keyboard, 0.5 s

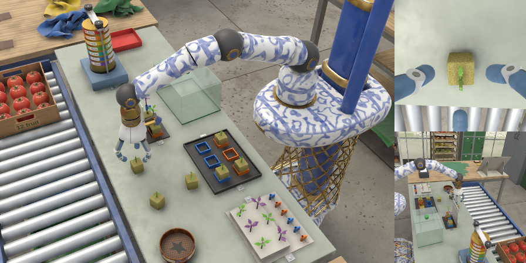R -207 1025 941, -2 100 -1, -2 -1 -100, 61, tips 0 -39 147, 34 19 146, -33 19 146. Base. Camera 1105, 0 70 72, 100 0 0

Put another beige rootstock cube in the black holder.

> d1 f39 s1 x10 thumb 0 6 0 index -4 -2 0 middle 4 -2 0
